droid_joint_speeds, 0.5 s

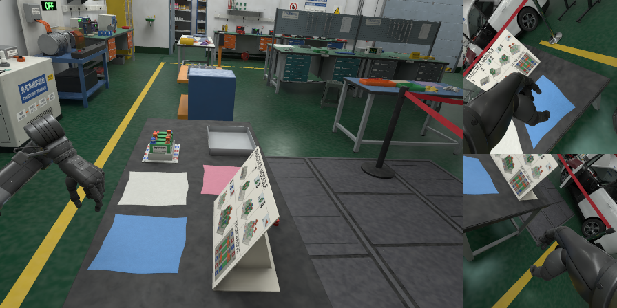R joints 150 65 -88 120 102 -88 43, 443 -236 1002, 0 0 -100, 97 26 -1, 45, tips 15 17 124, 24 76 125, 6 77 125, -10 40 66, -22 39 60. L joints 132 62 -64 121 104 -92 36, 422 202 1003, 0 0 -100, -87 50 0, 27, tips 15 -18 125, 15 -76 125, 6 -44 74, -10 -40 66, -22 -39 60. Torso joints 100. Base. Camera 574 -540 1513, 28 85 -44, 96 -28 8

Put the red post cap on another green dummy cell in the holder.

[0.00, 0.00, 0.00, 0.00, 0.00, 0.00, 0.00, 0.54, 0.000, 0.000, 0.000, 0.000, 0.000, 0.000, 0.000, 0.000, 0.000, 0.000, 0.000, 0.000, 0.000, 0.000, 0.000, 0.00, 0.00, 0.00, 0.00, 0.00, 0.00, 0.00, 0.72, 0.000, 0.000, 0.000, 0.000, 0.000, 0.000, 0.000, 0.000, 0.000, 0.000, 0.000, 0.000, 0.000, 0.000, 0.000, 0.000, 0.099, -0.249, 0.426]
